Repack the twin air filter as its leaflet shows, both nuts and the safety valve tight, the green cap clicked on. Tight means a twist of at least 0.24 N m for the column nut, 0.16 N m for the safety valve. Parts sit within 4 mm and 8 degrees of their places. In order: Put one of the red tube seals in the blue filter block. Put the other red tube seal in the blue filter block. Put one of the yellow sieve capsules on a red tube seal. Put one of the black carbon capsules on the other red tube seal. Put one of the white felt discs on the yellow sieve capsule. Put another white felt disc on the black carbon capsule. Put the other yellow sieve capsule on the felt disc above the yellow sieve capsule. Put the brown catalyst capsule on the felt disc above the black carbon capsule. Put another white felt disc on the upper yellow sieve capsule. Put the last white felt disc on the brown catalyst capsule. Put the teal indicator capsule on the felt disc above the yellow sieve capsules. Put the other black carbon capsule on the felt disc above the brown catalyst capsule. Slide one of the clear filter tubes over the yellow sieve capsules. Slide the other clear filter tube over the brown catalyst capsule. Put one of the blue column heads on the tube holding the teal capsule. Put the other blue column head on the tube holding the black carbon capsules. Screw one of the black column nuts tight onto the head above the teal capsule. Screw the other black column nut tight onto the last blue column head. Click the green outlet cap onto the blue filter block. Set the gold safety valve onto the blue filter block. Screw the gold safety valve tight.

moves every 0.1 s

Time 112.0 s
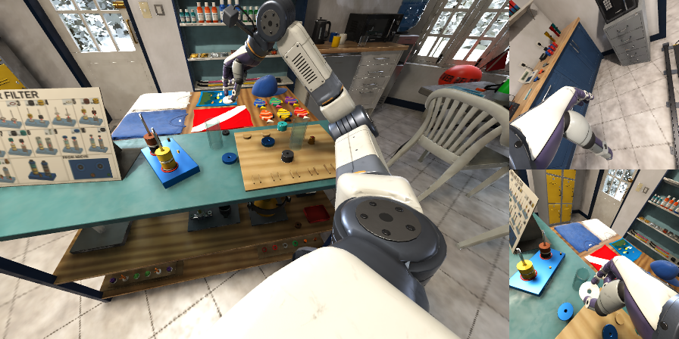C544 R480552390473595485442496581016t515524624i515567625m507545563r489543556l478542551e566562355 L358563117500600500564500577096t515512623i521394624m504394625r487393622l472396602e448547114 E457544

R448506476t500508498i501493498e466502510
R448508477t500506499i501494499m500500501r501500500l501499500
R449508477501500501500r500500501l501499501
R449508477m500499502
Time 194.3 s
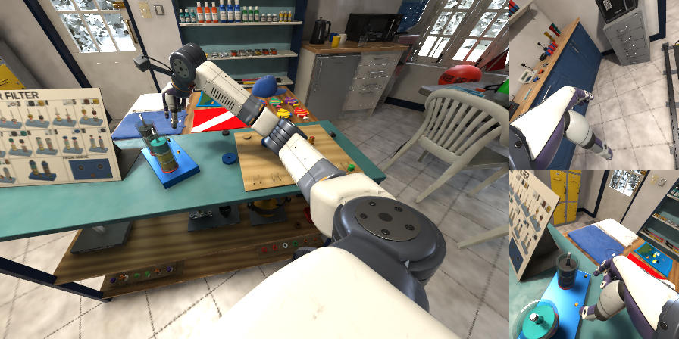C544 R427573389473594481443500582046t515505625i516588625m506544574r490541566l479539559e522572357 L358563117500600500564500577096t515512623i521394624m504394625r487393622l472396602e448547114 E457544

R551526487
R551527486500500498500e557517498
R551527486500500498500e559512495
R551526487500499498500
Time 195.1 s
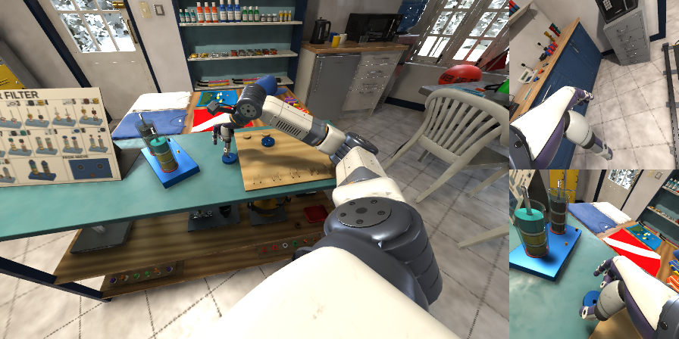C544 R469594379477596484443500582046t515505625i516588625m506544574r490540566l479539560e570579351 L358563117500600500564500577096t515512623i521394624m504394625r487393622l472396602e448547114 E457544

R528514493
R514507496500499499500
hold
hold
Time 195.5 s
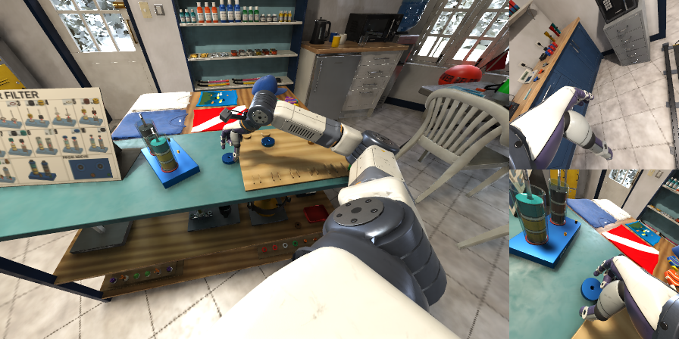C544 R477598376478596484442500581046t515505625i516588625m506544574r490540566l479539560e580576347 L358563117500600500564500577096t515512623i521394624m504394625r487393622l472396602e448547114 E457544

hold
hold
R499509508
R497518515499501500500
R497522516
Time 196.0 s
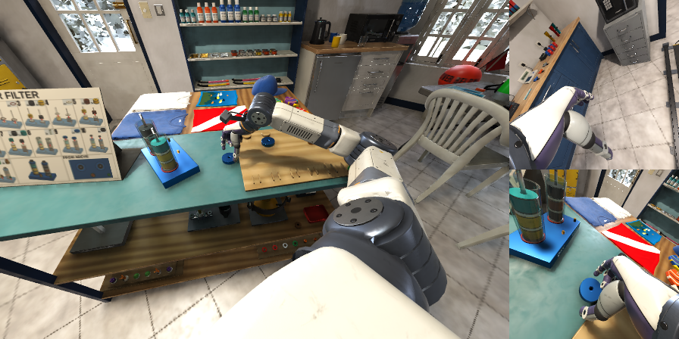C544 R476601380478596484442501582046t515505625i516588625m506544574r490540566l479539560e579577347 L358563117500600500564500577096t515512623i521394624m504394625r487393622l472396602e448547114 E457544

R498520511
R499516506
R500513502
R500508501
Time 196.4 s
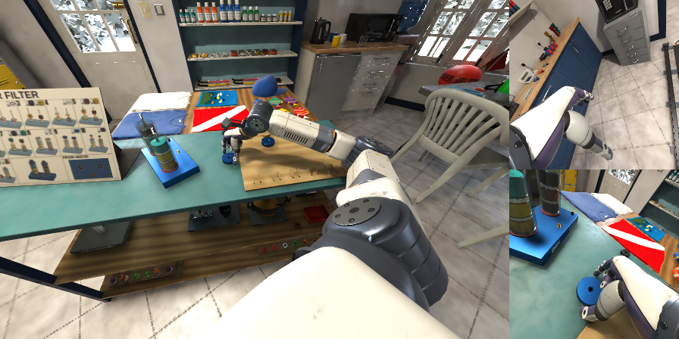C544 R475608382478596483442501582046t515505625i516588625m506544574r490540566l479539560e578580346 L358563117500600500564500577096t515512623i521394624m504394625r487393622l472396602e448547114 E457544

hold
R500501500
hold
hold
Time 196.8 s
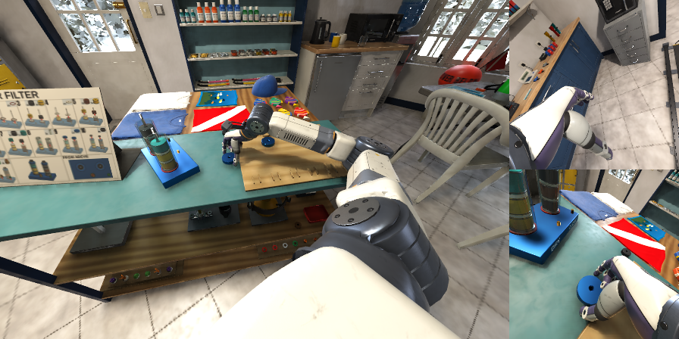C544 R475609383478596483443501582046t515505625i516588625m506544574r490540566l479539560e579580346 L358563117500600500564500577096t515512623i521394624m504394625r487393622l472396602e448547114 E457544

Rt500511500i500488500
hold
Rt500510500i500489500
Rt500499500i500498500
Rt500505499i500493499m500500499r500501499l500500499
Rt501511499i501487498m500500497r500500497l500500497
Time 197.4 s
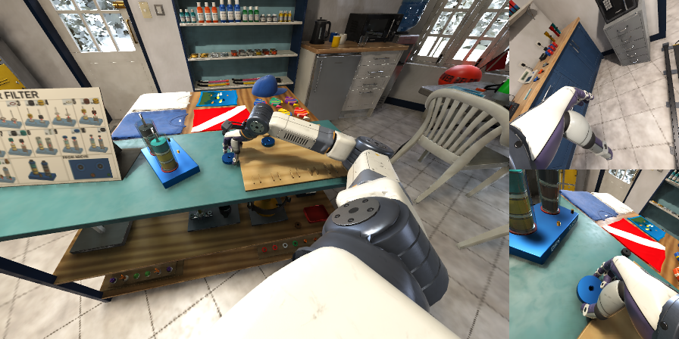C544 R475609383478596483443501582035t515511624i515579625m506544574r490540565l479539559e579580346 L358563117500600500564500577096t515512623i521394624m504394625r487393622l472396602e448547114 E457544

Rt501514499i501486498
Rt501517498i501485498m500500497r500500497l501500497
Rm500500497r500500497
Rm500500497r500500497l501501498
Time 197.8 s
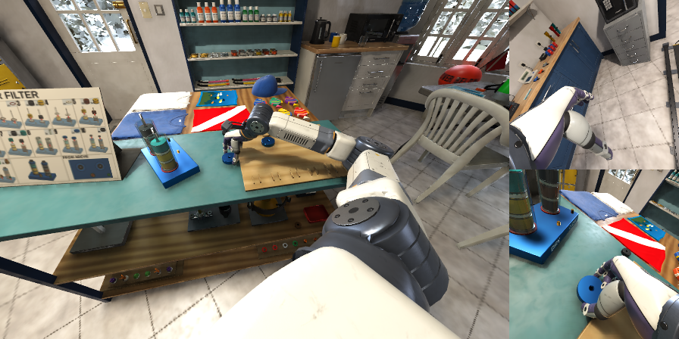C544 R475609383478596483443501582034t515512624i515579625m506544569r490540561l479540555e579580346 L358563117500600500564500577096t515512623i521394624m504394625r487393622l472396602e448547114 E457544

R499493500t501515498m500500497r500500497l500500498
R497482499
R491469497i502484498m500500497r500501497l500500498
R483458494501500501500
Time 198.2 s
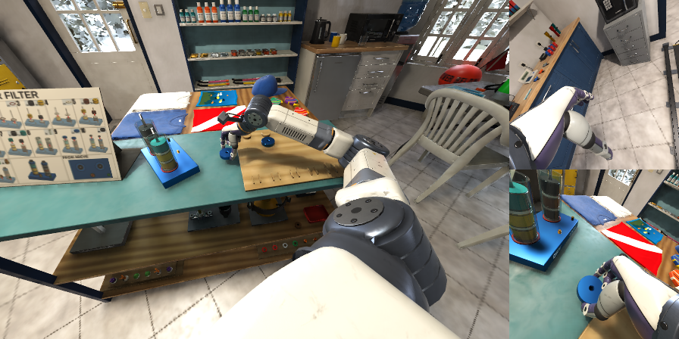C544 R473601382478596484443501582034t515512624i515579625m506544566r490540558l479540553e576579348 L358563117500600500564500577096t515512623i521394624m504394625r487393622l472396602e448547114 E457544

R476453492m500500497l500501498
R471452490
R468453489m500501498r499501499l500501499
R467453488
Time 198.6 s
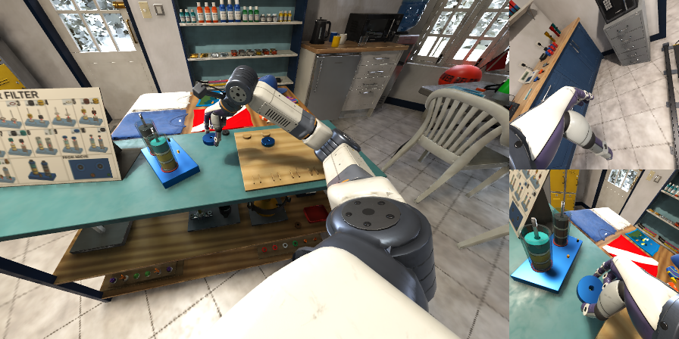C544 R461582378477596484443500582035t515512624i515578625m506545563r490541557l478541551e560579354 L358563117500600500564500577096t515512623i521394624m504394625r487393622l472396602e448547114 E457544

R467453488501500501500e453483514
R466454488r500502499
R464456488
R461460486
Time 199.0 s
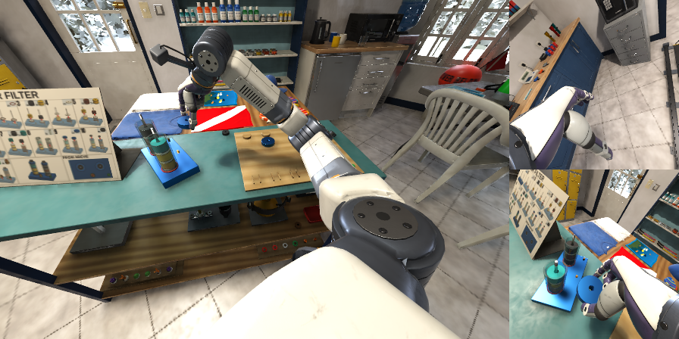C544 R447563373476596485443499582035t515512624i515578625m506545563r490543556l478541551e540571359 L358563117500600500564500577096t515512623i521394624m504394625r487393622l472396602e448547114 E457544

R457474484501500501500
R452491483
R455503484
R466505488
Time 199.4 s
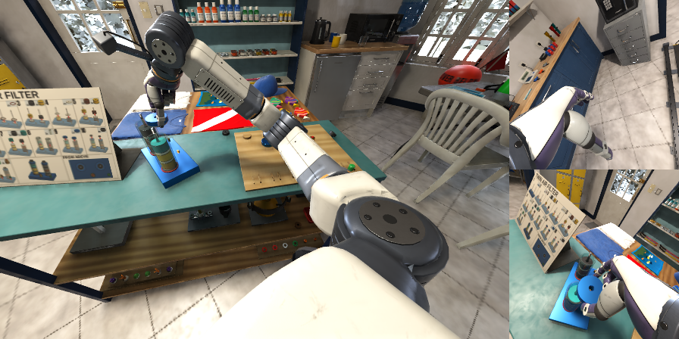C544 R431560367476596486443498582035t515512624i515578626m506545563r490543556l478541551e521567358 L359563117501600500564500577096t515512623i521394624m504394625r487393622l472396602e448547114 E457544

R480503493
R492501497
hold
hold
R500500500
